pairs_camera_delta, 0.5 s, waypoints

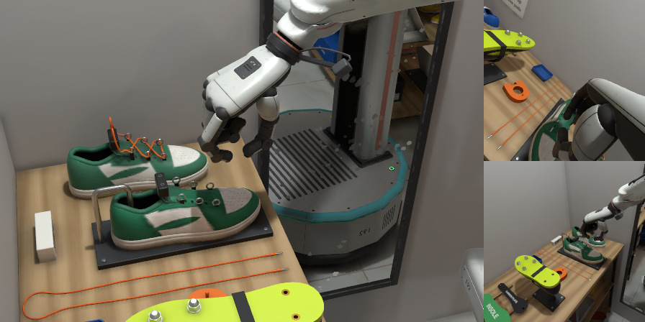R -10 -5 1200, -9 81 58, -89 20 -41, 8, tips 24 45 154, 25 88 156, 8 62 106, -14 57 94, -30 55 84. Base. Camera 918, 0 -78 -62

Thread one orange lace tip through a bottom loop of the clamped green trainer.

position x=+40 y=+132 z=+38 rotation rx=+4.1 ry=-22.6 rz=-23.3 grip=-1 thumb thumb_x=+0 thumb_y=+0 thumb_z=-1 index index_x=+0 index_y=+0 index_z=+0 middle middle_x=+0 middle_y=+0 middle_z=+0 ring ring_x=+0 ring_y=+0 ring_z=+0 little little_x=+0 little_y=+0 little_z=+0 | base forward=+0 left=+0 turn_left=+0.0
